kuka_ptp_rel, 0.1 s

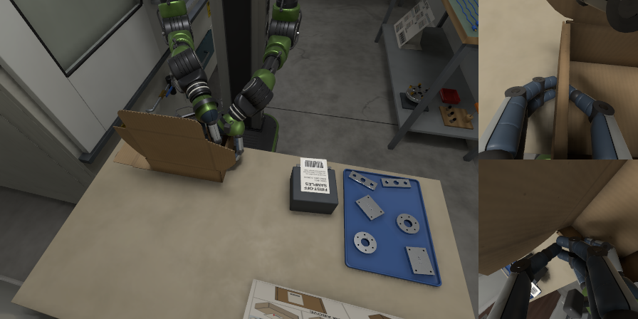R joints -29 16 92 17 -41 157, 631 110 933, 40 26 -88, -62 -63 -47, 0, tips 0 -3 145, 12 6 146, -12 4 145. L joints -5 -4 98 45 -57 67, 594 123 825, 69 1 -73, 2 -100 0, 6, tips 0 13 145, 12 -10 146, -12 -10 146. Torso joints 637. Base. Camera 1015 300 1472, -55 -17 -82, -24 97 -4

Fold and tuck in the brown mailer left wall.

R: PTP_REL {A1 -0.23, A2 -0.38, A3 0.56, A4 -0.36, A5 -0.09, A6 0.38}
L: PTP_REL {A1 0.02, A2 -0.49, A3 0.52, A4 -0.01, A5 -0.03, A6 0.01}
L: GRIP(0.0)
L: SET_thumb({thumb_x 0.0, thumb_y -9.1, thumb_z -6.1})
L: SET_index({index_x 0.0, index_y 7.1, index_z -4.1})
L: SET_middle({middle_x 0.0, middle_y 7.1, middle_z -4.1})
